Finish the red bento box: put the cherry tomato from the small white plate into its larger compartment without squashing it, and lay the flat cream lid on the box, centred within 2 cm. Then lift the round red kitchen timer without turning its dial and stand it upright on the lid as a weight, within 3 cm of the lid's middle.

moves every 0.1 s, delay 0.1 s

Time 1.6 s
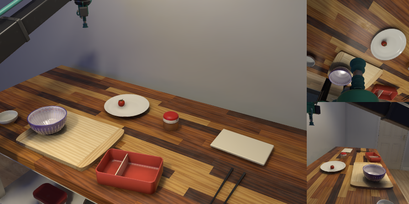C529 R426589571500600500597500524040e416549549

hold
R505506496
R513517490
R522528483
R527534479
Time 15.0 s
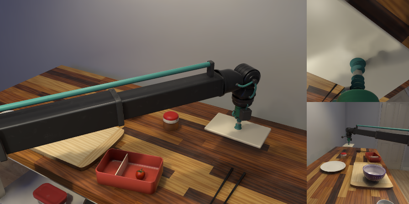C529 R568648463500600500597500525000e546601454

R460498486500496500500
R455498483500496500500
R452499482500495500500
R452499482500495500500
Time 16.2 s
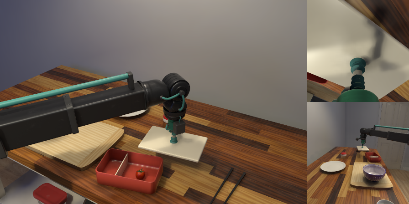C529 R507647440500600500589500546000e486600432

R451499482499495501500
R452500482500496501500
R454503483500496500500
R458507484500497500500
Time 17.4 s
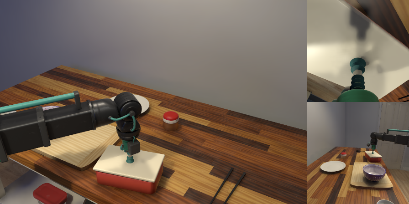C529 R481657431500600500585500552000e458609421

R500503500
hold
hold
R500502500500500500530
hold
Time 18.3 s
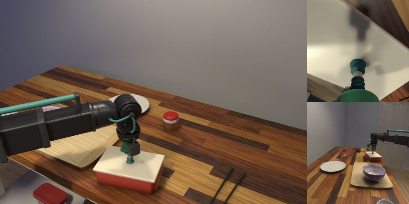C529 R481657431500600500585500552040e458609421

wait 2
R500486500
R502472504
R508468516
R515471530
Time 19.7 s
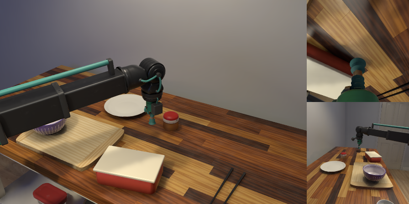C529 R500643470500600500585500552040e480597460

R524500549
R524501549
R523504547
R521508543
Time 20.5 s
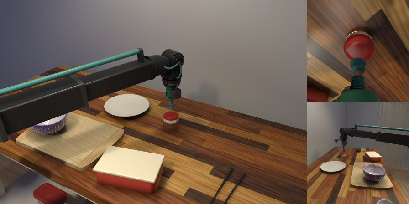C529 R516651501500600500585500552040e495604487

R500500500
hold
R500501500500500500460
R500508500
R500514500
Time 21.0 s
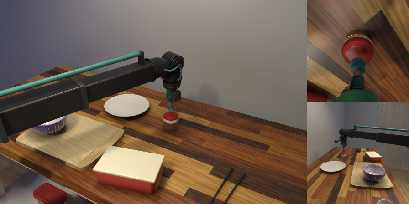C529 R516652501500600500585500552040e495605487

R500514500
R500510500
R500505500
hold
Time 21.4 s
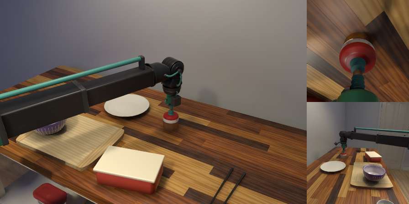C529 R516657501500600500585500552000e496609487

hold
R500500500
R500492500
R499481499
R497468494
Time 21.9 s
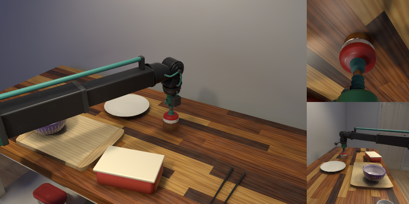C529 R516653501500600500585500552000e495606487

R495462489
R493463485
R491469484
R494482490
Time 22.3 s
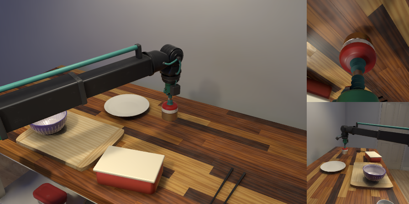C529 R513639495500600500585500552000e493593481

R498494496
hold
hold
R493498487
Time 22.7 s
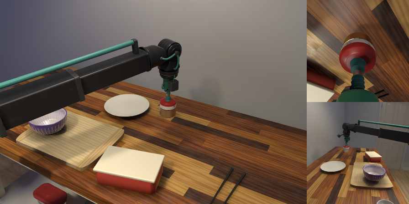C529 R513637494500600500585500552000e492591480

R486498473
R480498460
R477497453
R475497451
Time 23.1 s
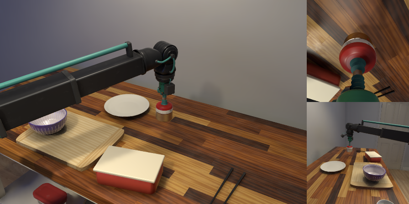C529 R506637482500600500585500552000e484591466

R475497451
R475498451
R475498450
R476498451
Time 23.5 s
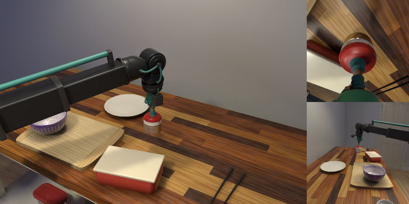C529 R495636461500600500585500552000e472591446

R476498450
R475498450
R477500454
R481507463
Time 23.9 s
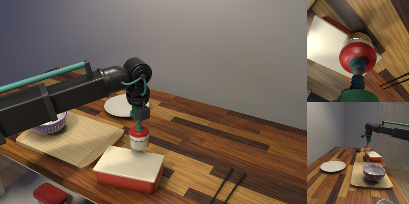C529 R485635440500600500585500552000e461591427

R487514475
R494515488
R499511497
R500505500
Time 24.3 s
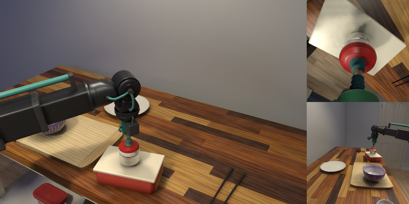C529 R480641430500600500585500552000e458596421

hold
hold
R500501500500500500530
hold
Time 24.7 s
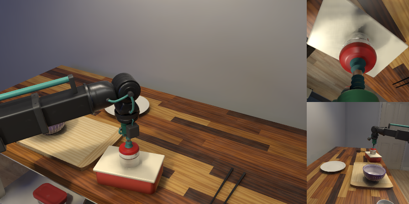C529 R480641430500600500585500552000e457596421

hold
hold
hold
hold
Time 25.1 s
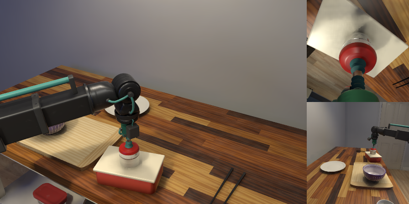C529 R480641430500600500585500552040e457596421

R500494501
R500484500
R500473500
R500465500
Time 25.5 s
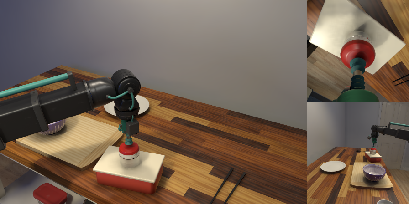C529 R480635430500600500585500552040e458590421

R500461500
R500461500
R500465500
R500471500
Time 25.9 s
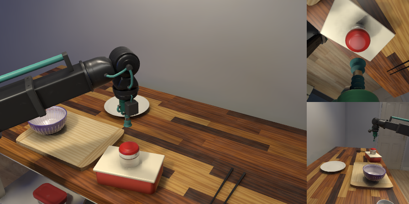C529 R480617430500600500585500552040e458577421

R500481500
R500492500
hold
hold
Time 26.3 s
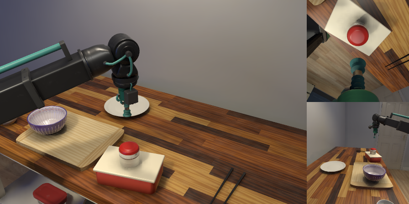C529 R480614430500600500585500552040e458572421

hold
hold
hold
hold
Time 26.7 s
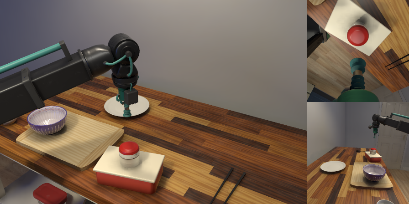C529 R480614430500600500585500552040e458572421

hold
hold
hold
hold
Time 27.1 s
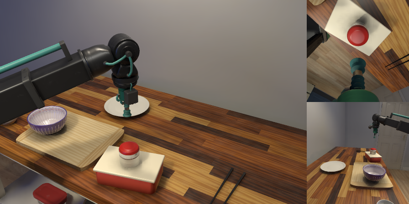C529 R480614430500600500585500552040e458572421

done
